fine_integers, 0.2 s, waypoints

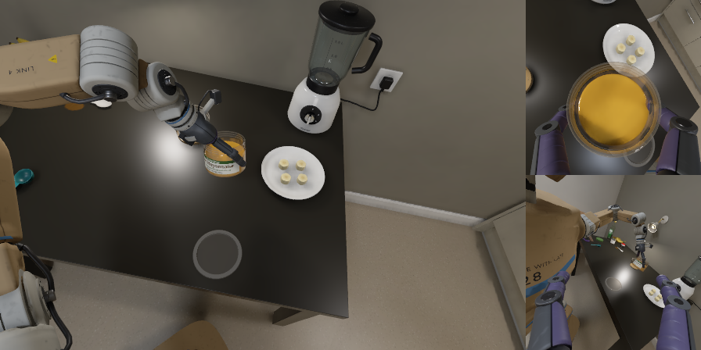R 307 -80 320, -20 96 -19, 91 25 33, 126, tips 0 -74 146, 0 74 147. L 451 437 156, 49 -16 -86, 21 -93 30, 88, tips 0 54 146, 0 -51 147. Camera 256 106 636, 41 40 -82, 81 -58 12
30731,-8045,32024,-9479,-16922,-12052,12610,0,-7437,14613,0,7361,14675,45117,43700,15638,27855,4107,6967,8828,0,5359,14621,0,-5129,14671

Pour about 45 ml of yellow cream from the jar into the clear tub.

30712,-8033,32056,-9464,-16922,-12065,12610,0,-7436,14613,0,7360,14675,45522,46500,15952,27382,6345,6834,7335,0,1660,14120,0,268,13271
